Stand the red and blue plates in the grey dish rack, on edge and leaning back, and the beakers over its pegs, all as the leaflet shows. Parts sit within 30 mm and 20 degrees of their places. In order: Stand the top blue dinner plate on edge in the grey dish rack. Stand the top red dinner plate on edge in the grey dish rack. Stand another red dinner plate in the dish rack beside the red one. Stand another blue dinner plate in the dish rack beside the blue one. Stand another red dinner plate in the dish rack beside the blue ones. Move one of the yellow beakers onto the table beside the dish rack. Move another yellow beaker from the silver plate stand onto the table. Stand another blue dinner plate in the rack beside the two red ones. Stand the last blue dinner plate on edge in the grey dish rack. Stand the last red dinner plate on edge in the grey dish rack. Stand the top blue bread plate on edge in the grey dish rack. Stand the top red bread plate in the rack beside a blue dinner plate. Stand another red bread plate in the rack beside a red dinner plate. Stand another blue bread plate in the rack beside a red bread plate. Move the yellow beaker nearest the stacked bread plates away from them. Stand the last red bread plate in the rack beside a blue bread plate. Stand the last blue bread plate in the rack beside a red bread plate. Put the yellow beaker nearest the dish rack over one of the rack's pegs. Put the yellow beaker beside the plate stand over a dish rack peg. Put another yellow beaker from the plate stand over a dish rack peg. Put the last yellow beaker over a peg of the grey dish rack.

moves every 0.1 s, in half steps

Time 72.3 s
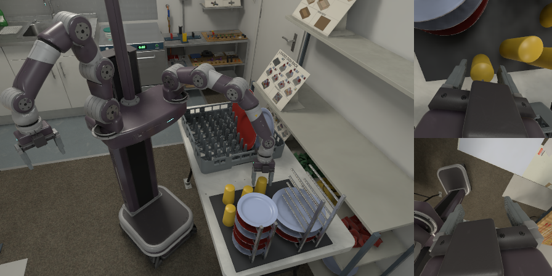C540 R369665409500600500430500428094e397572462 L574753459500595470400500500071e536643498

L498504499
hold
L499498502498500499460
L499498502500500500460
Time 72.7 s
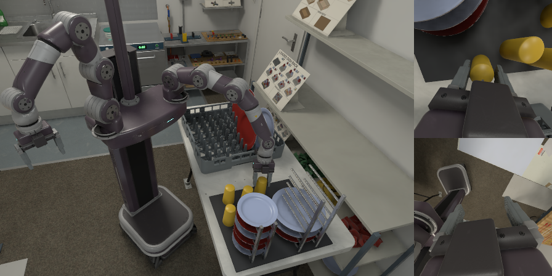C540 R369665409500600500430500428094e397572462 L574754459500595469400500500057e535644498

L499498502500500500460
L499498502500500500490
L499498502500500500490
L499498502500500500490
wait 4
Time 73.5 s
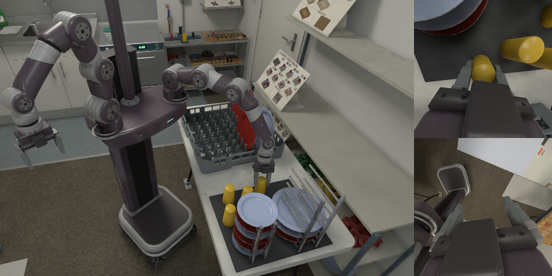C540 R369665409500600500430500428094e397572462 L574753459500595469400500500048e536644498

L500478500
L499454502497500501500
L498426511497502501500
L493416524496502502500
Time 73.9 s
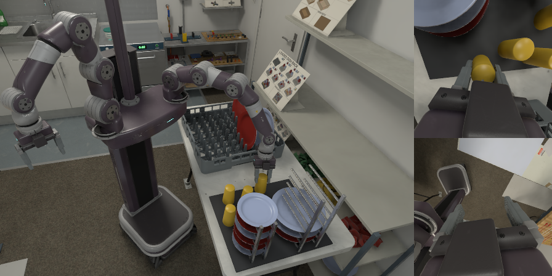C540 R369665409500600500430500428094e397572462 L574746460500595468400500500048e535637500

L483428554496502502500
L469458583
L462486600
L459508605
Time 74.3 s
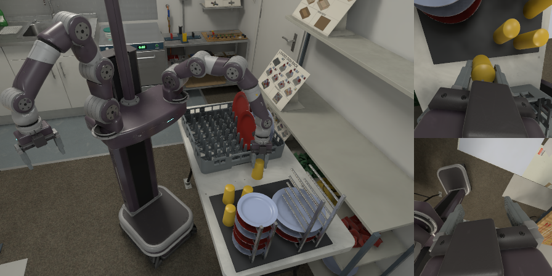C540 R369665409500600500430500428094e397572462 L570735472500594466400500501048e534623509

L459532598502500501500
L461554584504498501500
L470570557
L481576533506500499500
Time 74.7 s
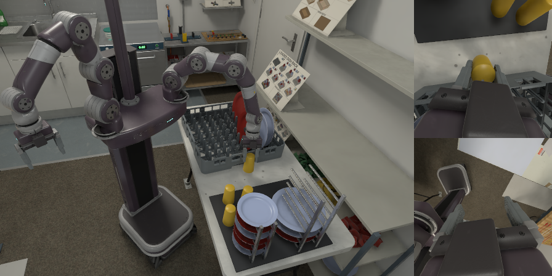C540 R369665410500600500430500428094e397572462 L562745491499594467400499500048e535627518

L490564515
L497544505503500499518
L499522502
hold
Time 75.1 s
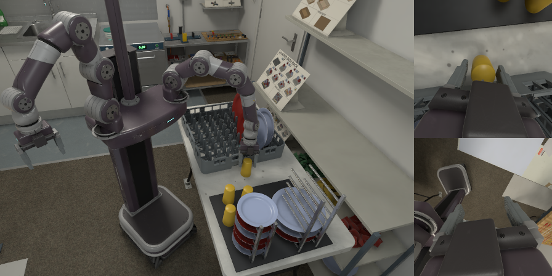C540 R369665409500600500430500428094e397572462 L561756493499595469400499501066e537636517

hold
hold
hold
L500474507
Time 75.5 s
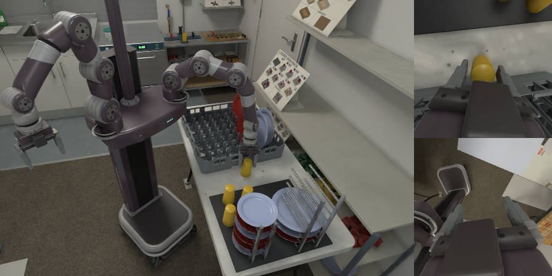C540 R369665409500600500430500428094e397572462 L561756493500595469400500500066e537636517

L499448516
L499424523498500499500
L498414521498502499500
L499406497496510499500
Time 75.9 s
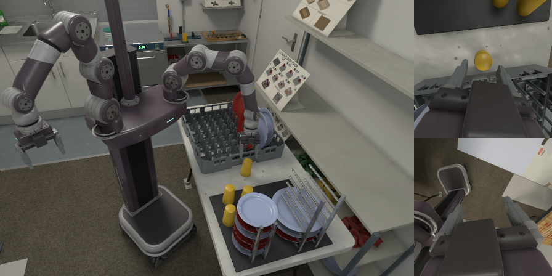C540 R369665409500600500430500428094e397572462 L562740496501595468400501501066e534623521

L500410467496516499503
L499434432497522501500
L498460405499524502500
L494478393498524503500
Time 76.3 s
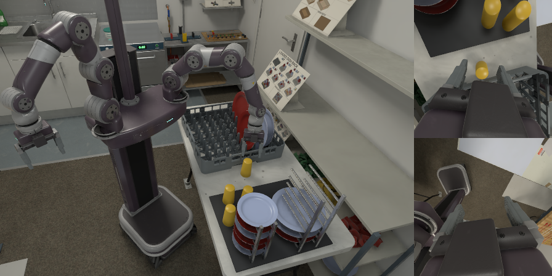C540 R369665409500600500430500428094e397572462 L561728481495594467401501516069e531614515

L494484390499524502500
L491490391500522500500
L487500393500522500503
L484524405500518500500
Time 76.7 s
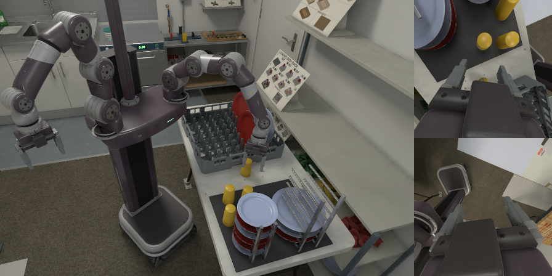C540 R369665409500600500430500428094e397572462 L560727459490595469405500532072e528617501

L483546421501516498500
L483558446501510498500
L486552467501506498500
L491532484
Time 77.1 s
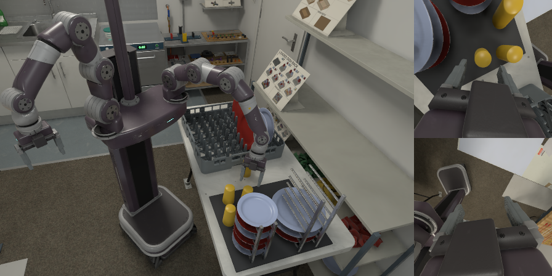C540 R369665409500600500430500428094e397572462 L556739449488595472408500538072e528628492

L497512498
hold
hold
hold
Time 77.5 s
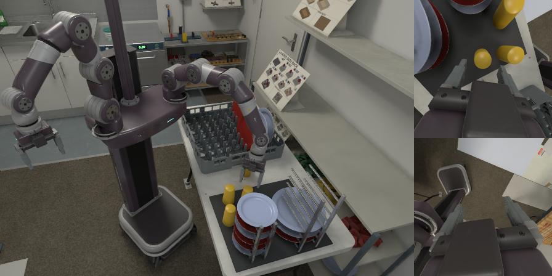C540 R369665409500600500430500428094e397572462 L556739449488595471408500538072e528630491

L494524494
L492548487
L492554487
L493546488
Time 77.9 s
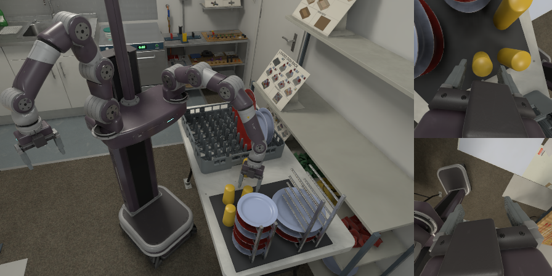C540 R369665409500600500430500428094e397572462 L555748446488595472408500538072e528637489

L495538489
L496528492
L498514496
hold
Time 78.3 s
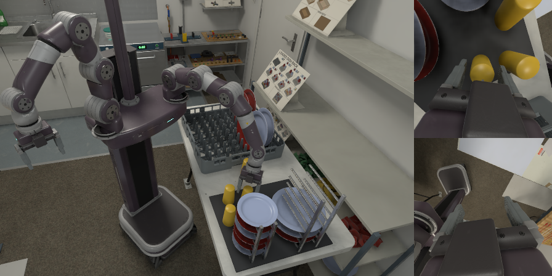C540 R369665409500600500430500428094e397572462 L554754445488595472408500538072e528643488

L499498502
L499498502499500502460
L499498502499500502460
L499498502500500500460
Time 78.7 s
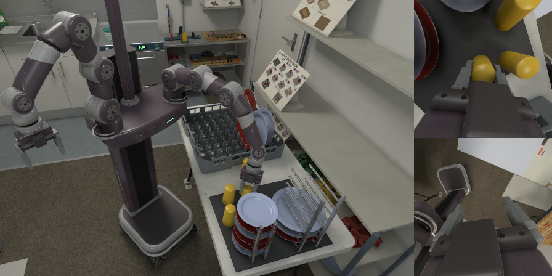C540 R369665409500600500430500428094e397572462 L554753445488595471408500538048e528643488

L499500502500500500490
L499500502500500500490
L499500502500500500490
hold
hold
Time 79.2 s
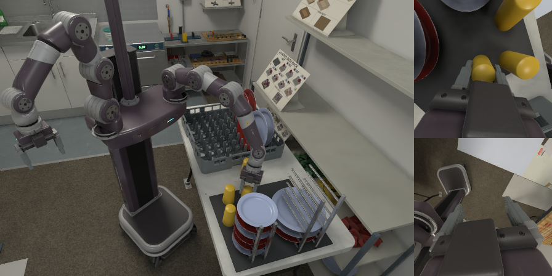C540 R369665409500600500430500428094e397572462 L554754445488595471408500538048e528643488

hold
hold
L499478502498500499500
L501454506496500499500
L499434523489500498500
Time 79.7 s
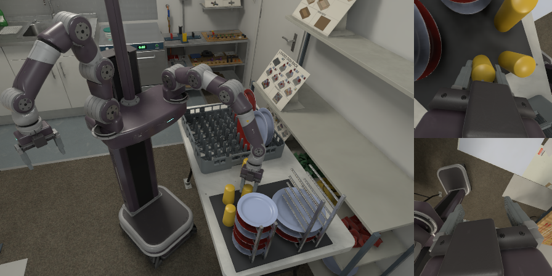C540 R369665409500600500430500428094e397572462 L555749445489595470408501538048e528639488

L490438548484498499500
R498498503 L473474573485498497500
L454514587488498497500
L435538584493496496500
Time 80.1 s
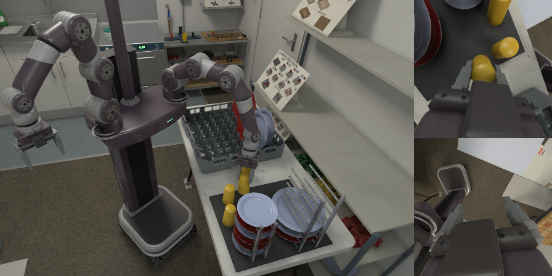C540 R369665409500600500430500428094e397572462 L550744458491591460407507536048e528629498

L420538570498496496500
L405518542507498500500
L394498519515502503500
L408504497519506508500
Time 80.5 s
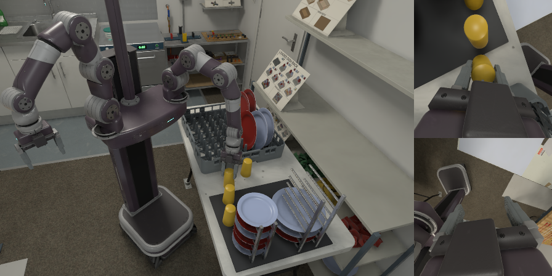C540 R369665409500600500430500428094e397572462 L532748467493593463406507535048e520627500

L432526486518508509500
L464540488
L489538495503502502517
L497522501
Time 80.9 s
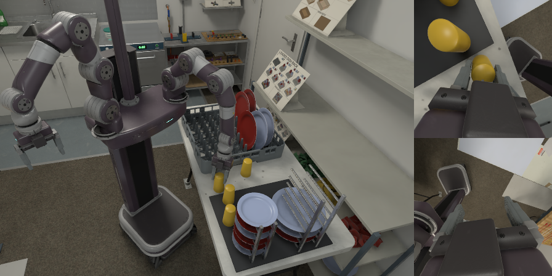C540 R369665409500600500430500428094e397572462 L522754465488595471408500538051e518632492

hold
hold
L500498500
hold
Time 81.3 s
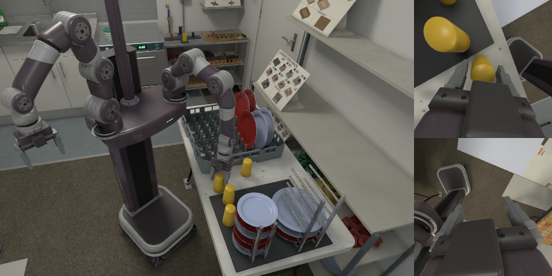C540 R369665409500600500430500428094e397572462 L522756465488595471408500538065e518633492

hold
hold
hold
L503472509
L508446517
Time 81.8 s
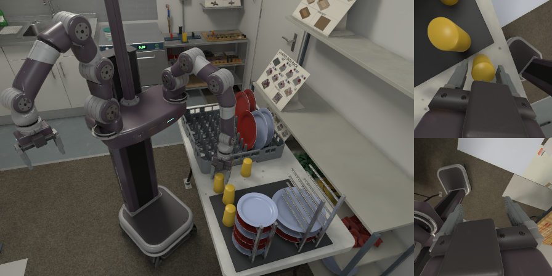C540 R369665409500600500430500428094e397572462 L523754465488595471408500538065e518631493

L521426519496504499500e501434532
L539424517491506499497
L570442503485508497500
L595470486480510494495
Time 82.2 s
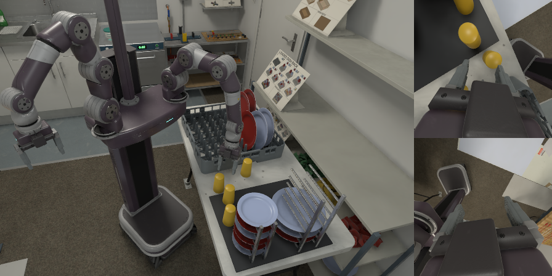C540 R368665409500600500430500428094e397572461 L531740468489593466409504541062e520620500

L611498470479512488500
L610516460481510482494
L603528450479508477500
L596530446478508471494
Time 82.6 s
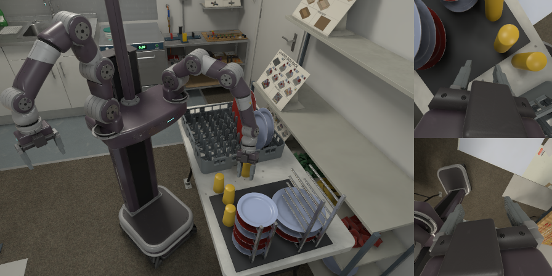C540 R369665409500600500430500428094e397572461 L556744458496587452415523547045e528629503

L581526453476508467500
L569518464474508466494
L556506477474508466500
L548496489477508466496
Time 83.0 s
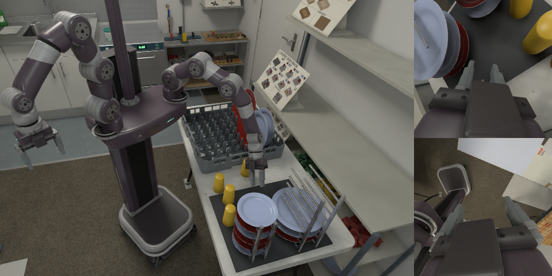C540 R369665409500600500430500428094e397572462 L568747452509579439424545547039e530642504

L542490499477506466500
L536486504476506465500
L531484511477504463500
L527482513478504464500
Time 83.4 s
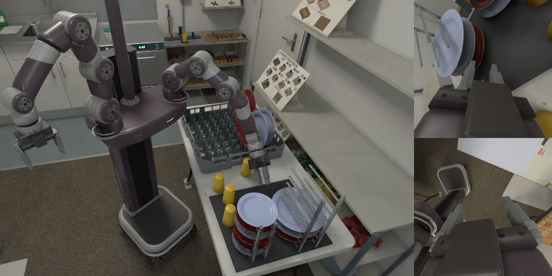C540 R369665409500600500430500428094e397572461 L576745452524564427441569541035e527649510

L523482515478502464500
L520484513480500465500
L521484509481498463500
L519484503482496462500
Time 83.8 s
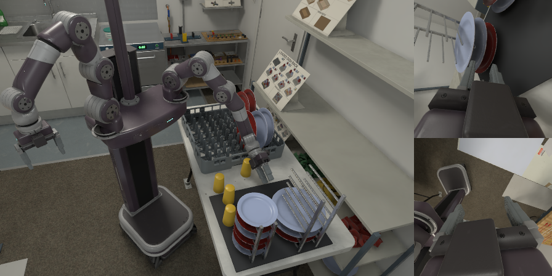C540 R369665409500600500430500428094e397572461 L581741455539543418464589529035e525656515

L520486492484496463500
L522490481484496466500
L523492472488496471500
L518494469491496477500
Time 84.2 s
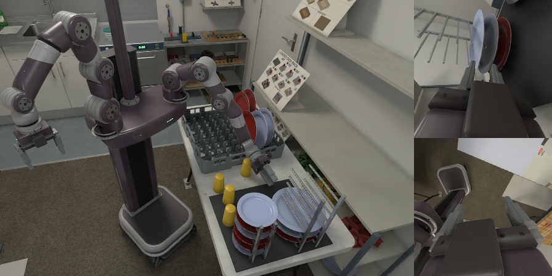C540 R369665409500600500430500428094e397572462 L586739450549525416485597520035e522666514

L509496479494496487500
hold
hold
hold
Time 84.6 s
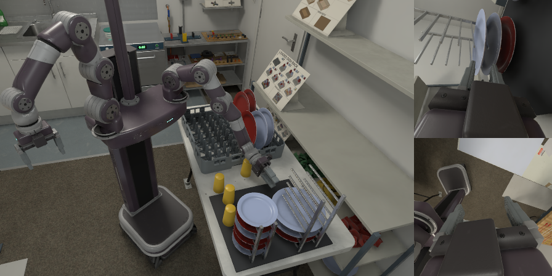C540 R369665409500600500430500428094e397572462 L587739449551522417488598518035e522669513

L500498500
hold
hold
hold
L510502481501500498491
